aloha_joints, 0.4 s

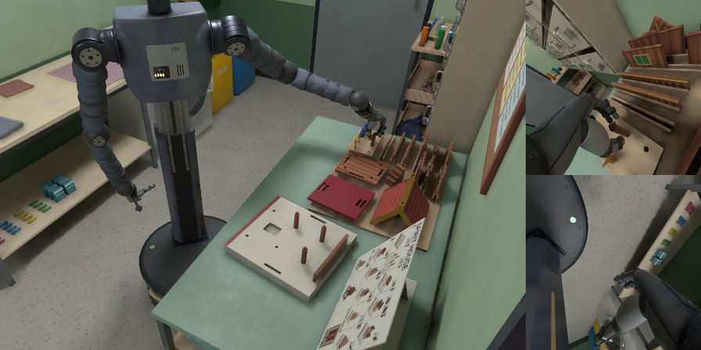R joints -6 13 -98 25 -84 32 -103, -157 -172 558, -63 68 -39, -27 -65 -71, 96, tips 15 -12 123, 21 106 124, 4 106 125, -13 107 122, -28 104 102. L joints -31 43 46 73 13 -65 71, 149 804 897, -2 6 -100, 25 -97 -6, 32, tips 15 -23 124, 24 -71 126, 6 -71 125, -10 -40 66, -21 -39 60. Torso joints 843. Base. Camera 1388 -75 1821, -75 23 -62, 29 96 1
[-0.549, 0.751, 0.799, 1.271, 0.236, -1.135, 1.237, 0.34, 0.015, -0.023, 0.124, 0.024, -0.071, 0.126, 0.006, -0.071, 0.125, -0.010, -0.040, 0.066, -0.021, -0.039, 0.060, -0.110, 0.233, -1.718, 0.433, -1.459, 0.553, -1.792, 1.00, 0.015, -0.012, 0.123, 0.021, 0.106, 0.124, 0.004, 0.106, 0.125, -0.013, 0.107, 0.122, -0.028, 0.104, 0.102, 0.843, 0.000, 0.000, 0.000]

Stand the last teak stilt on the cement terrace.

[-0.550, 0.750, 0.800, 1.273, 0.235, -1.135, 1.237, 0.24, 0.015, -0.028, 0.124, 0.024, -0.065, 0.126, 0.006, -0.067, 0.125, -0.010, -0.040, 0.065, -0.021, -0.039, 0.060, -0.110, 0.233, -1.718, 0.433, -1.459, 0.553, -1.792, 1.00, 0.015, -0.012, 0.123, 0.021, 0.106, 0.124, 0.004, 0.106, 0.125, -0.013, 0.107, 0.122, -0.028, 0.104, 0.102, 0.843, 0.000, 0.000, 0.000]
